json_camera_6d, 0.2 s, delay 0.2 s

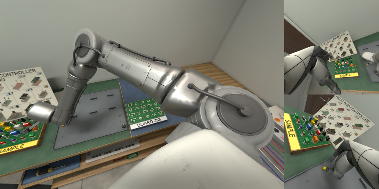R -504 160 616, -3 65 76, -77 -50 40, 10, tips 15 32 134, 16 69 136, 7 47 80, -11 44 72. L -598 65 238, 0 66 75, 63 58 -51, 104, tips 9 10 133, 25 -112 135, 6 -113 135, -11 -113 131. Base. Head -39 48. Camera 641, 1 -66 -75
{"right": {"position": [-0.504, 0.160, 0.616], "rotation": [-0.637, 0.574, -0.515, -0.771, -0.499, 0.396], "gripper": 0.010, "thumb": [0.015, 0.032, 0.134], "index": [0.016, 0.069, 0.136], "middle": [0.007, 0.047, 0.080], "ring": [-0.011, 0.044, 0.072]}, "left": {"position": [-0.598, 0.065, 0.238], "rotation": [0.773, -0.473, 0.422, 0.634, 0.579, -0.513], "gripper": 0.104, "thumb": [0.009, 0.010, 0.133], "index": [0.025, -0.112, 0.135], "middle": [0.006, -0.113, 0.135], "ring": [-0.011, -0.113, 0.131]}, "base": [0.000, 0.000, 0.000], "head": [-0.686, 0.844]}

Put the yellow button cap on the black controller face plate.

{"right": {"position": [-0.506, 0.166, 0.622], "rotation": [-0.641, 0.570, -0.513, -0.766, -0.509, 0.392], "gripper": 0.011, "thumb": [0.016, 0.031, 0.134], "index": [0.016, 0.070, 0.135], "middle": [0.006, 0.047, 0.080], "ring": [-0.010, 0.043, 0.071]}, "left": {"position": [-0.596, 0.065, 0.238], "rotation": [0.773, -0.472, 0.423, 0.634, 0.578, -0.514], "gripper": 0.104, "thumb": [0.009, 0.010, 0.133], "index": [0.025, -0.112, 0.135], "middle": [0.006, -0.113, 0.135], "ring": [-0.011, -0.113, 0.131]}, "base": [0.000, 0.000, 0.000], "head": [-0.684, 0.844]}
